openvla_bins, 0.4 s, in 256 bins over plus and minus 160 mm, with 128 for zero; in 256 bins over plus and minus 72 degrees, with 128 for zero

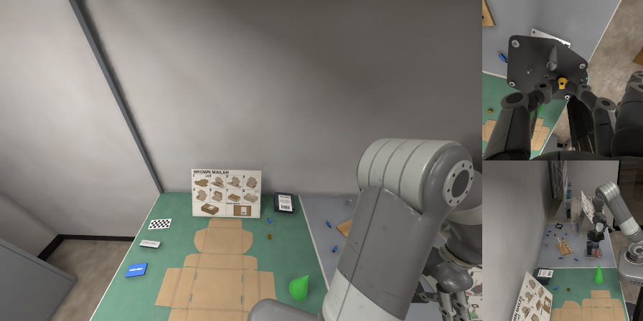R 573 415 539, -3 83 56, 26 54 -80, 9, tips 0 -18 175, 30 117 163, 0 14 177, -30 117 164. Base. Camera 903, 0 -79 -62

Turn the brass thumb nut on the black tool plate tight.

127 128 128 124 205 168 0 128 131 127 128 121 133 128 124 126 128 119 134 128 128 128
